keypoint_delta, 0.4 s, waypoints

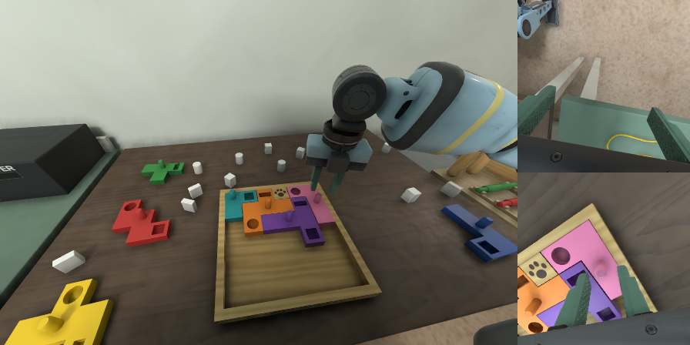R 153 289 290, 0 100 1, 98 0 -19, 33. L -499 257 -166, 0 100 0, -99 0 -16, 110. Base. Head -10 40. Camera 371, 0 65 76, 100 0 0

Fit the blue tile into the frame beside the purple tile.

R560486522503499507497499489 L500500500 B500500500
